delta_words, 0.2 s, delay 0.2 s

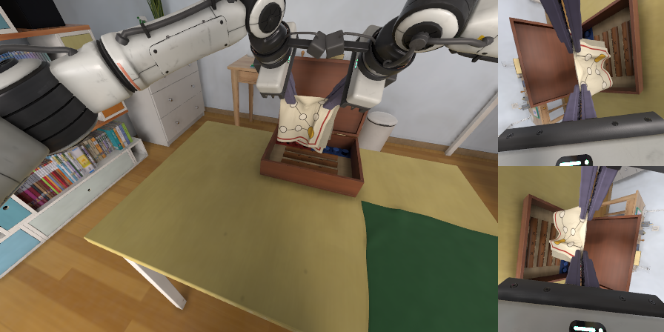R 204 196 458, -2 71 71, 25 -68 69, 4. L 112 197 491, 39 73 57, -25 68 -69, 3. Base. Head 0 42. Camera 432, 0 67 74, 100 0 0

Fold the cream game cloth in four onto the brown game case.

R right 18 down 12 away 40 tipaway 5 tipright 2 close 4 L right 15 down 12 away 41 tipaway 5 tipright 2 close 3 B500500500
